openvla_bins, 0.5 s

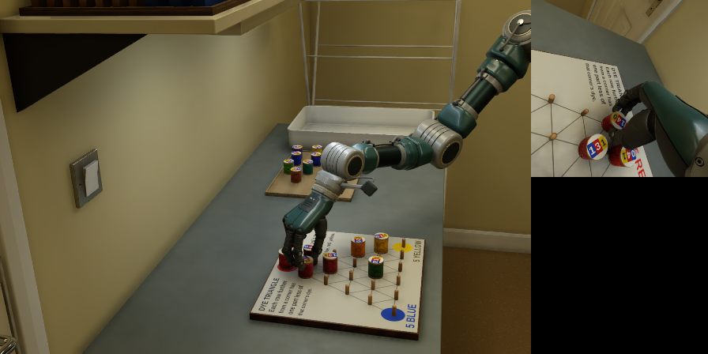R 87 175 1334, -1 94 34, -81 20 -56, 24, tips 14 27 124, 24 66 125, 6 67 125, -10 43 56, -22 42 51. Base. Camera 708, -4 -93 -37

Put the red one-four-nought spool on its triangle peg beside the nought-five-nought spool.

128 127 128 128 130 129 73 127 117 131 129 134 130 128 135 130 128 128 128 128 128 128 128 128 128
